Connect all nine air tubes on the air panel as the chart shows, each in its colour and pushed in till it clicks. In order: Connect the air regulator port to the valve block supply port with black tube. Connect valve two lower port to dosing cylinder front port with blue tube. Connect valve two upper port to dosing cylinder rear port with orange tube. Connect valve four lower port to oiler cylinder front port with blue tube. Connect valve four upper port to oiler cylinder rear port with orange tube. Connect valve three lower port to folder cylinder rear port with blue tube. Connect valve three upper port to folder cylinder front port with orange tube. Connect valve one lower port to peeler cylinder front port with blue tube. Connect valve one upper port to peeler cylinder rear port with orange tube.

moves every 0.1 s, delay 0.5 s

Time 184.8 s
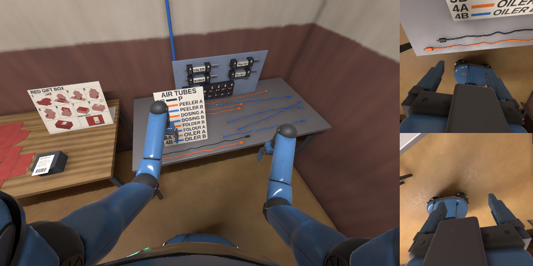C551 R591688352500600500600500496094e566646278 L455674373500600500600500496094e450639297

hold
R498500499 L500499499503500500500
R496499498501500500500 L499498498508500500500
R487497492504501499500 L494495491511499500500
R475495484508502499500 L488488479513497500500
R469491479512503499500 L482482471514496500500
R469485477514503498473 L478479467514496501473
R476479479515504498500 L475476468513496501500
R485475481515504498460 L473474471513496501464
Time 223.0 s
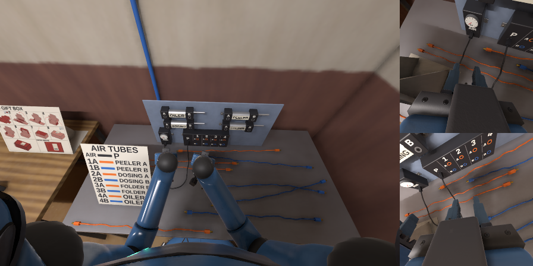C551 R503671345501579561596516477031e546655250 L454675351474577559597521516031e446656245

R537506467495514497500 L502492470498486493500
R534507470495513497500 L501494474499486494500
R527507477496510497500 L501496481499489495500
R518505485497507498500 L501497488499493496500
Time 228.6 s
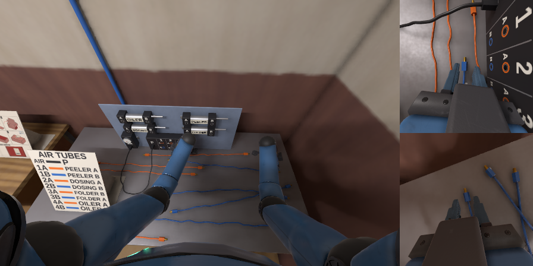C551 R610708350552585490481500402031e563646279 L456708369450586512523500597032e460644287

R501511498 L498510500
R500507499 L499506500
hold
hold
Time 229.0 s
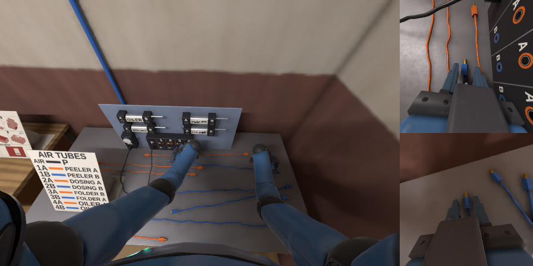C551 R613715350563577491487500401031e561646280 L455716370438577513522501598034e465639293

R500500500500500500469 L500500500500500500466
hold
hold
hold
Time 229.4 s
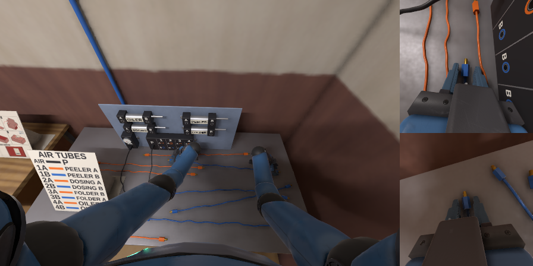C551 R614720350564576492487500401031e562645282 L454720370437577514522500598034e466637296

hold
hold
hold
hold
R500489500 L500489500
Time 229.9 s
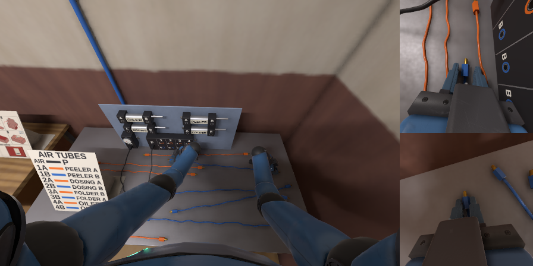C551 R614720350564576492487500401017e562645282 L454720370437577514522500598029e466637296

R499477500500499500500 L500477500500501500500
R497466499500496500500 L500467498500503500500
R494459499501492500500 L501459497500506500500
R490456499501488501500 L502456497500510500500
R487457499501485501500 L503456497500513501500
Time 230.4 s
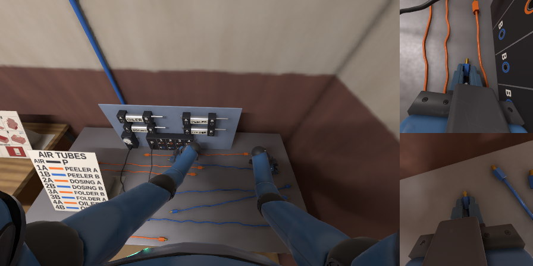C551 R614720350564576492487500401016e562645282 L454720370437577514522500598016e466637296

R486459500502483501500 L503458496499514501500
R484462500502483501500 L504461496499515501500
R481466500501483501500 L505465496500515501500
R477469499501483501500 L506469494500514500500
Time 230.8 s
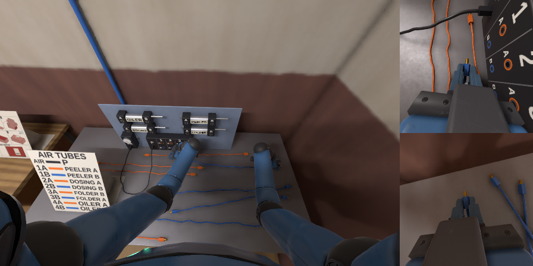C551 R612706350564577497494501400016e560649274 L455706369439577517527500596016e462644286

R474473498502483502500 L506473493500514500500
R472476498502483502500 L506475492500515500500
R471479497502482502500 L507478491500515500500
R469481497502482502500 L507480491500514500500
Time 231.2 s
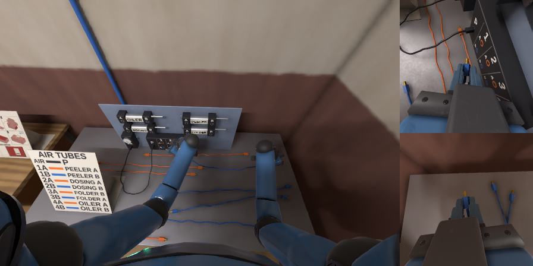C551 R607690350561578512515504401016e557653263 L456690368443577528544500590016e459649277

R468483496502483501500 L507483490500514501500
R466484496502483501500 L508484490500515500500
R464485496502483502500 L509486489500515500500
R462487495502483502500 L509487488500514500500
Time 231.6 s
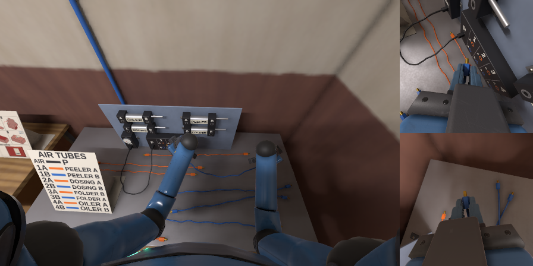C551 R596677349554579530540507409016e555654255 L459677365450577540563500578016e457652270

R460489494502483502500 L509488487500514500500
R458489494502483502500 L509489486500514500500
R455490493501483502500 L510490485500514500500
R452491492501483502500 L511491484500515500500
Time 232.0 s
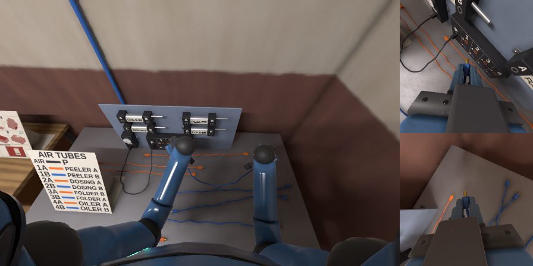C551 R582669348542579545563510423016e554655248 L462668361461577550579500561016e454653263

R449492491502483502500 L512493483500515500500
R448493491502483502500 L512494483500514500500
R448495491501484502500 L511494482500513500500
R448496491501485502500 L511496482500512500500
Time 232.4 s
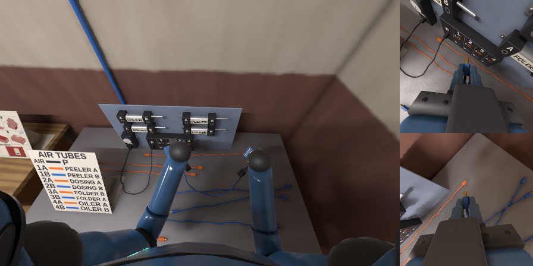C551 R564663345527578557581514443016e553656241 L466663355473577558591500542016e451655256

R449497491501486502500 L511498483500511500500
R453498491501488502500 L511498484500510499500
R464500493501491502500 L508499487499508499500
R476500496501494501500 L505500491499505500500
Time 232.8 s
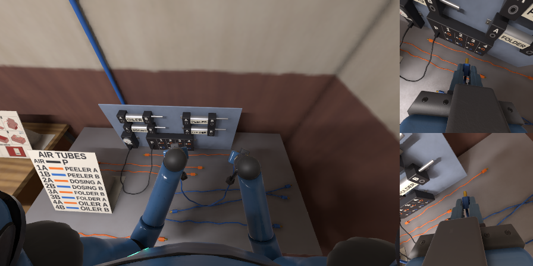C551 R543659341509577563593517466016e554656238 L471659348487577563598500520017e448656249

R487500498 L503500496
R496500500500499500500 L501500499
hold
hold
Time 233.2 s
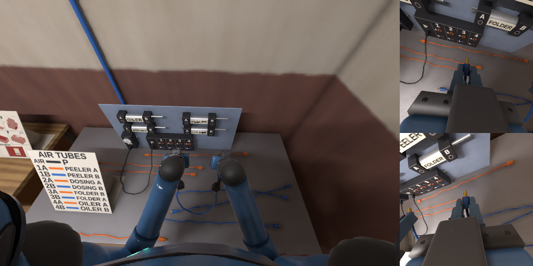C551 R518657337492575565597520490016e554656239 L477657339500576565600500500017e445656243

hold
B500504500
B500512500
B500523500
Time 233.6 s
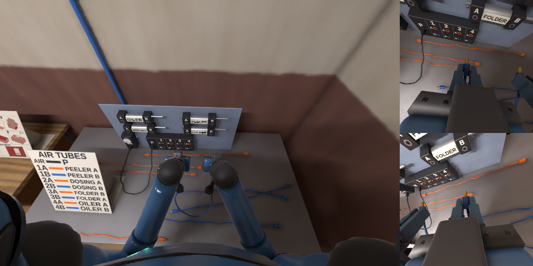C551 R511657335487575565598521496016e554656240 L478657337503577564600500496017e444656241

B500534500
B500542500
B500548500
B500551500
